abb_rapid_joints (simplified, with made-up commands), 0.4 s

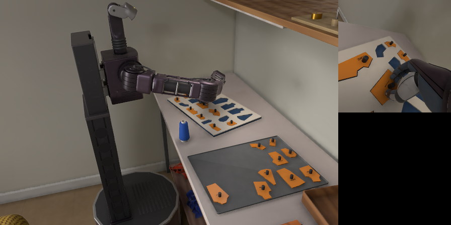R joints 77 26 -94 86 111 -56 -59, 462 25 26, 0 1 -100, -29 96 1, 24, tips 13 21 104, 20 58 105, 5 58 105, -8 34 55, -18 34 49. Torso joints 570. Base. Camera -91 -1298 782, 22 84 -49, 95 -30 -8
MoveAbsJ [77.3,26.4,-93.8,85.8,110.9,-56.3,-58.6], v10, fine, tool0;
g_MoveTo 23.9;
Set_thumb [12.7,21.4,104.1];
Set_index [19.6,57.7,104.8];
Set_middle [5.2,58.1,105.4];
Set_ring [-8.0,33.6,54.8];
Set_little [-18.2,33.7,48.7];
Set_torso [570.1];
Set_base [0.0,0.0,0.0];

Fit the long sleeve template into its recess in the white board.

MoveAbsJ [77.8,26.6,-93.6,86.2,111.0,-56.8,-58.2], v20, fine, tool0;
g_MoveTo 24.0;
Set_thumb [12.5,21.4,104.1];
Set_index [19.6,57.5,104.8];
Set_middle [5.2,58.3,105.4];
Set_ring [-8.1,33.6,54.9];
Set_little [-18.1,32.6,50.4];
